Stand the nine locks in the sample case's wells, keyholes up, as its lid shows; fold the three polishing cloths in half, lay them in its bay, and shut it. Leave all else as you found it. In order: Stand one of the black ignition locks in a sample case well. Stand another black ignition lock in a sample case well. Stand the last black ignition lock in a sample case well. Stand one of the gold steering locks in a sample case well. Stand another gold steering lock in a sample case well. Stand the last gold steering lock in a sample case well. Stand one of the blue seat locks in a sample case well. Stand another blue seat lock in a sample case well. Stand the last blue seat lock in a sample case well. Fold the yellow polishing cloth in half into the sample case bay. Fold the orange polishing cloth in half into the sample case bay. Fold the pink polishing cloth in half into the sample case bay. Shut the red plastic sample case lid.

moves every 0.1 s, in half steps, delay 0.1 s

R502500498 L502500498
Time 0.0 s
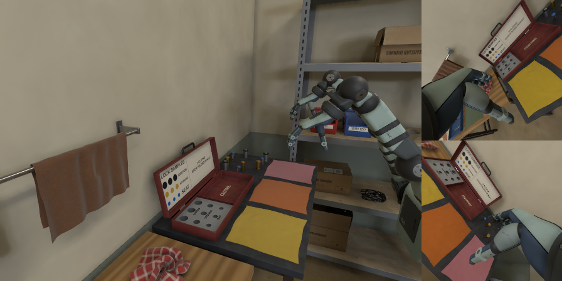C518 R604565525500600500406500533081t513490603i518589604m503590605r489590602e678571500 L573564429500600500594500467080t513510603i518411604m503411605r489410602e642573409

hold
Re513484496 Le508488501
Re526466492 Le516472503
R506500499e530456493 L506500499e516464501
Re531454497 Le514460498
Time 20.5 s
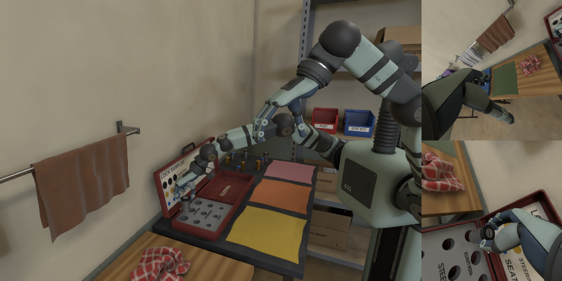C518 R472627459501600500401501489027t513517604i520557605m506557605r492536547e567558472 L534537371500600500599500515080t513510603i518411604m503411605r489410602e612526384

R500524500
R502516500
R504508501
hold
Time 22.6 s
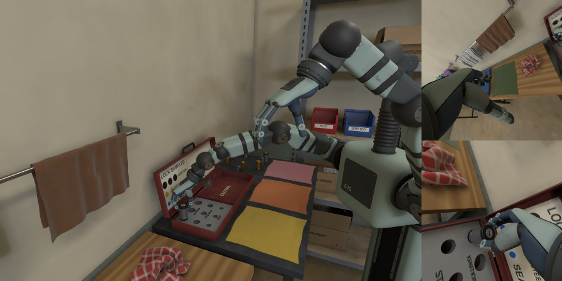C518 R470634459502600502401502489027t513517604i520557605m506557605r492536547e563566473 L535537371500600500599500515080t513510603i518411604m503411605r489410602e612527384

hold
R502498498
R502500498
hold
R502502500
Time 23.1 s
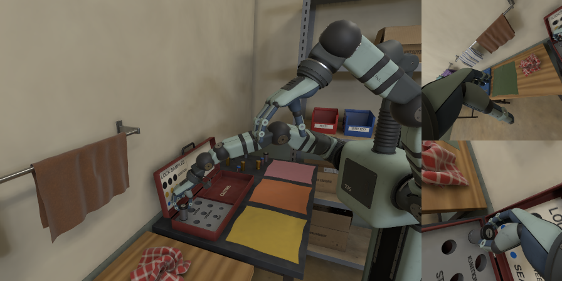C518 R470635459502600502401502489027t513517604i520557605m506557605r492536547e563566473 L535537371500600500599500515080t513510603i518411604m503411605r489410602e612526384

R502504500
R502506500
R504506501
R504508501
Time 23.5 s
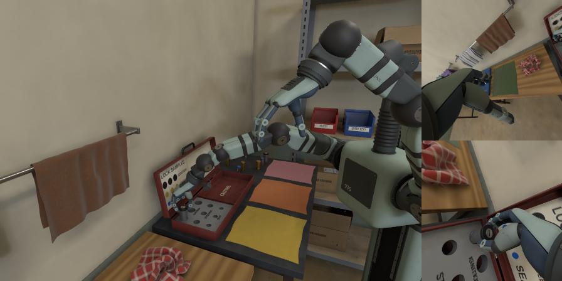C518 R470636459502600502401502489027t513517604i520557605m506557605r492536547e563567472 L535537371500600500599500515080t513510603i518411604m503411605r489410602e612526384

hold
hold
hold
R504500503
R504502503
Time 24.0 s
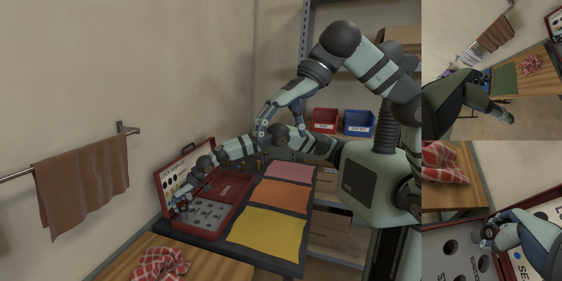C518 R470637459502600502401502489027t513517604i520557605m506557605r492536547e562568472 L535537371500600500599500515080t513510603i518411604m503411605r489410602e612526384

R504506501
R502510500
R502512500
R504510501
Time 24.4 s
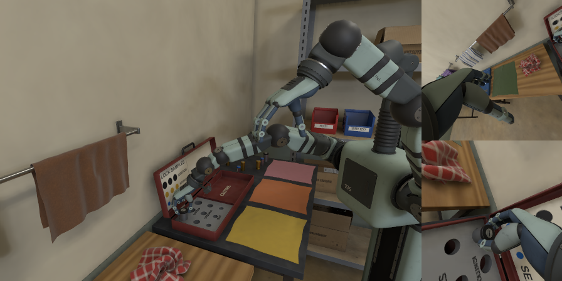C518 R470640459502600502401503489027t513517604i520557605m506557605r492536547e562569472 L535537371500600500599500515080t513510603i518411604m503411605r489410602e612526384

R504506501
R504502501
hold
hold
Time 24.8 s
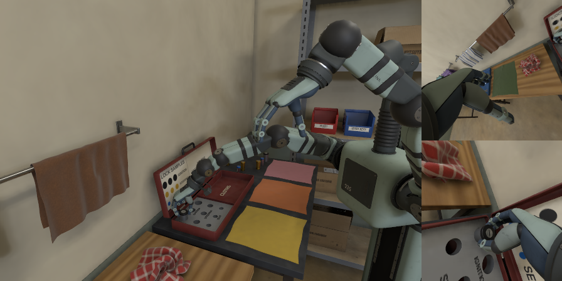C518 R470641459502600502401502489027t513518604i520557605m506557605r492536547e562569472 L535537371500600500599500515080t513510603i518411604m503411605r489410602e612526384

R502500500
Rt502511498i499494499m500494498
Rt501504500i500498500m500498500
R504500501t500499500i500501500m500501500
hold
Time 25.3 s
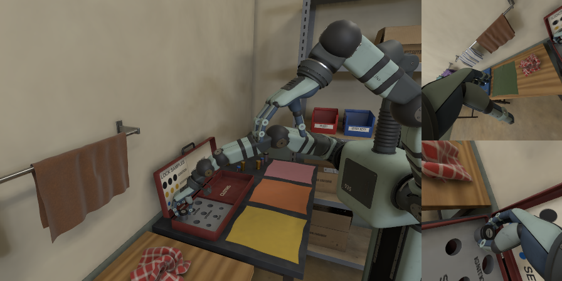C518 R470641459502600502401502489027t514517605i520557605m506557605r492536547e562570472 L535537371500600500599500515080t513510603i518411604m503411605r489410602e612526384

Rt499500500i500501500m500501500
Rt500499500i500501500m500501500
Rt500497500i500503500m500504500
Rt500494500i500508500m500509500r500499502
Rt499491500i500510500m500512500r500499504
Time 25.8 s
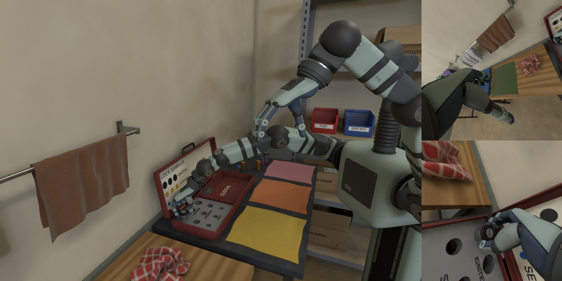C518 R470641459502600502401502489032t514515605i520560605m506559606r492536547e562570472 L535537371500600500599500515080t513510603i518411604m503411605r489410602e612527384

Rt499494500i500509500r500499504
Rt499497500r500499505
Rm500504500r500499504
Rr500499504
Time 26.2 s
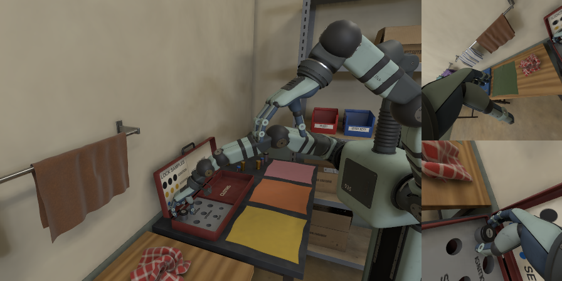C518 R470641459502600502401502489050t513508605i520570605m506570605r492534552e562570472 L535537371500600500599500515080t513510603i518411604m503411605r489410602e612527384

Rm499502500
Rr500500501
hold
hold
R502490502t500499500i500502500m500505500
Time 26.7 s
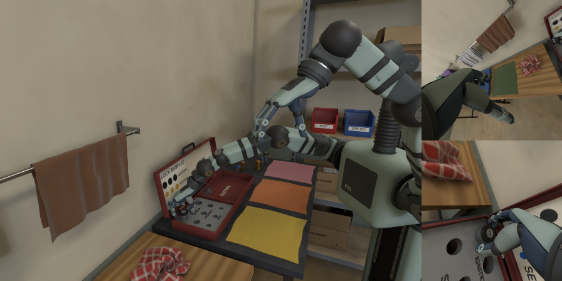C518 R470641459502600502401502489050t512507605i520570605m505570605r492534555e562570472 L535537371500600500599500515080t513510603i518411604m503411605r489410602e612527384

R502480502
R504464501m500505500
R508450501t500499500m501500500
R521444508m500498500
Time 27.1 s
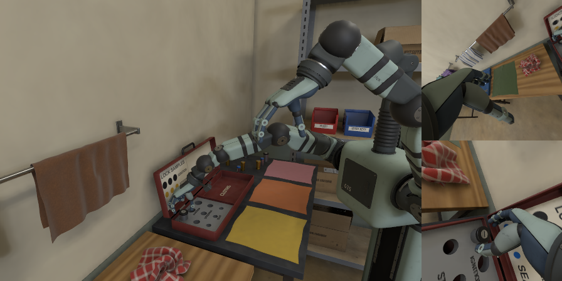C518 R470636459502600502401502489054t512507605i520572605m505575605r492534555e563567472 L534537371500600500599500515080t513510603i518411604m503411605r489410602e612527384

R537444519500504502500
R561458535498506502500
R579478550498508502500
R578488564498508502500
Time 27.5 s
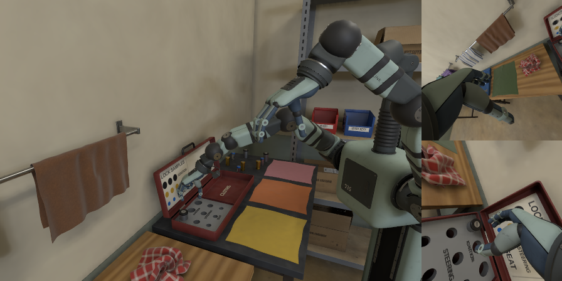C518 R480626465501600501400501492054t512506605i520572605m505573605r492534555e570553472 L535537371500600500599500515080t513510603i518411604m503411605r489410602e612526384

R570492575498510502500
R559496581498518500500e529466509
R550498586500524498500
R546496587502522498500
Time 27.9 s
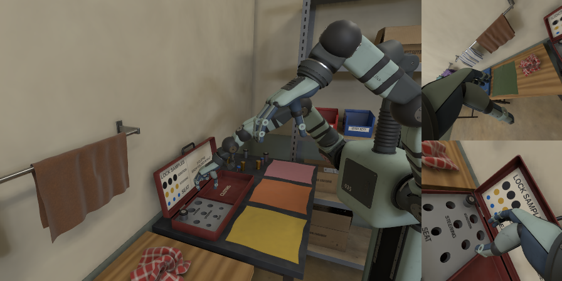C518 R494625481500600499400500503054t512506605i520572605m505573605r492534555e580541473 L535537371500600500599500515080t513510603i518411604m503411605r489410602e612527384

R545496591500520500500
R545498593500520500500
R545498593500520498500
R543496591500520500500
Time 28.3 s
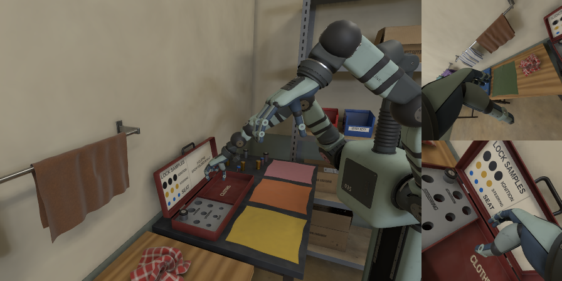C518 R504624501500600500402500519054t512506605i520572605m505573605r492534555e584536478 L535537371500600500599500515080t513510603i518411604m503411605r489410602e612527384

R544496589500520500500
R545496591502520500500
R545498591502520500500
R545496591500520500500
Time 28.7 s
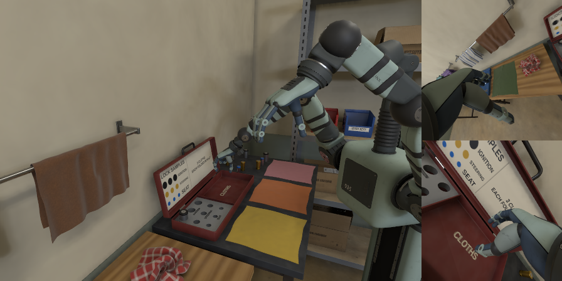C518 R514624522500600500406500534054t512506605i520572605m505573605r492534555e586532486 L535537371500600500599500515080t513510603i518411604m503411605r489410602e612527384

R543496591500520500500
R543496591500518498500
R545498591500520498500
R543498591502520500500
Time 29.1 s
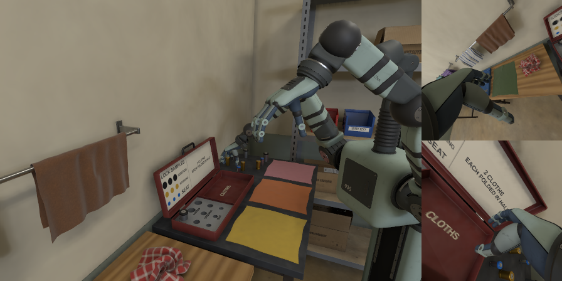C518 R524624542501600500412501548054t512506605i520572605m505573605r492534555e589531496 L535537372500600500599500515080t513510603i518411604m503411605r489410602e612527384

R543496591502520500500
R541496590500520500500e501506543
R541498592500518500500e500510545
R539500592500514500500
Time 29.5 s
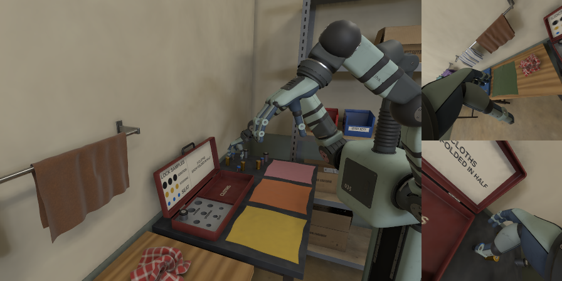C518 R533623563500600500421500561054t512506605i520572605m505573605r492534555e590531506 L535537372500600500599500515080t513510603i518411604m503411605r489410602e612527384

R535500593500512500500
R534500595502512500500
R532500595502510500500
R530500595500510502500
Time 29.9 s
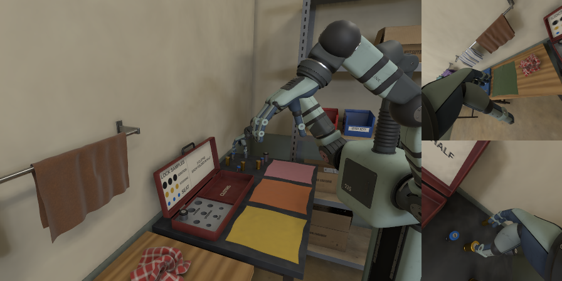C518 R541624584501600500427501568054t512506605i520572605m505573605r492534555e592534518 L535537372500600500599500515080t513510603i518411604m503411605r489410602e612527384

R531500593500510502500
R533500593502510500500
R532500595502510500500
R532500595502512500500
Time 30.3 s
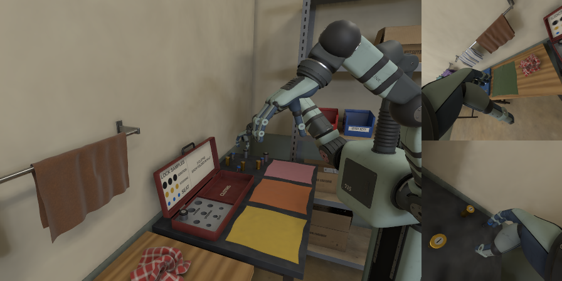C518 R547625605500600500432500573054t512506605i520572605m505573605r492534555e594540532 L535537372500600500599500515080t513510603i518411604m503411605r489410602e612527384

R531500593502512500500
R528500584500510500500
R527504578500508500500
R522512563502508500500
